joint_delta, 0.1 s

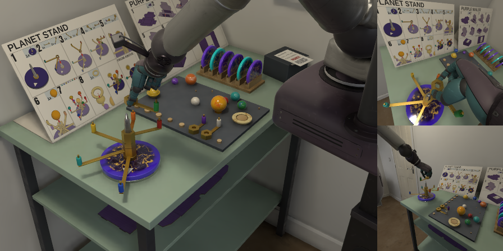R joints -85 56 -52 113 21 6 84, 486 267 196, 25 30 -92, 76 -65 -1, 13, tips 18 27 124, 15 66 125, 6 45 63, -10 43 56, -22 42 51. Torso joints 864. Base. Camera -308 833 764, 60 -57 -56, -69 -72 0

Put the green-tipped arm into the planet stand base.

R437566452458542588564487t503533486i506469486m500499501r500500500l501499501 B500500500
